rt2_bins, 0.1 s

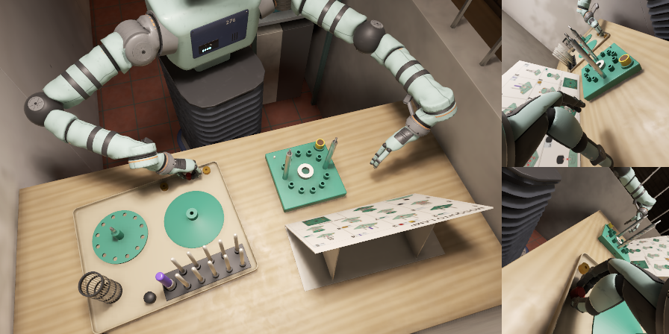R 385 -264 21, 0 -1 -100, 33 94 -1, 15, tips 13 23 105, 20 52 105, 6 50 105. L 648 270 100, 0 0 -100, -14 99 0, 81, tips 13 10 103, 18 -89 104, 3 -90 105. Base. Camera 905 -325 1000, -41 22 -89, 49 87 -1

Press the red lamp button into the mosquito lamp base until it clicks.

0 128 128 128 128 128 128 254 128 130 128 128 128 128 128 128 128 128 128 128 128 128 128 0 128 128 128 128 128 128 128 128 128 128 128 128
